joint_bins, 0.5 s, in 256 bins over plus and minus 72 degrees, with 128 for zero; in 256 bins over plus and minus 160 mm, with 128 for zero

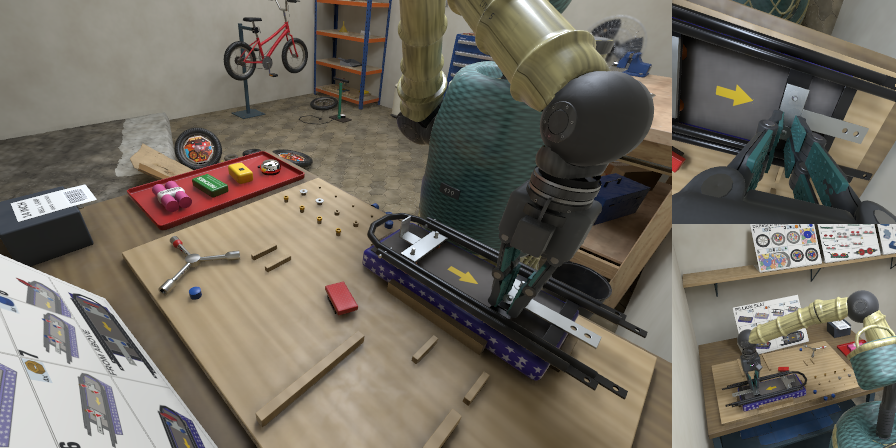R joints 145 -13 57 86 -24 -66 61, 572 331 90, 0 0 -100, -8 100 0, 13. Torso joints 403. Camera 978 428 415, -55 -62 -56, -77 64 5

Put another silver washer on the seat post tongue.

128 128 128 128 128 128 128 65 128
